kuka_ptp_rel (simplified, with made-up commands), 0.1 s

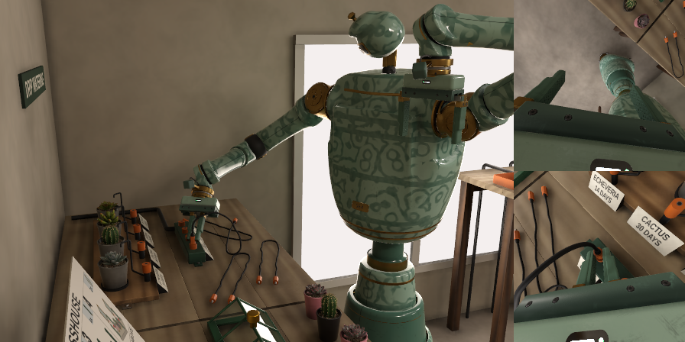R joints 25 54 -33 95 84 -53 -8, 524 -308 66, 53 42 -74, 62 -78 0, 13. L joints 170 59 -137 119 -91 117 -172, 330 308 432, 0 0 -100, 1 -100 0, 110. Torso joints 392. Base. Camera 1240 855 613, -62 -75 -25, -77 64 -1

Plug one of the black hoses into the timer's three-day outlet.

R: PTP_REL {A1 0.14, A2 -0.01, A3 -0.09, A4 -0.06, A5 0.08, A6 -0.21, A7 0.09}
R: GRIP(0.0)
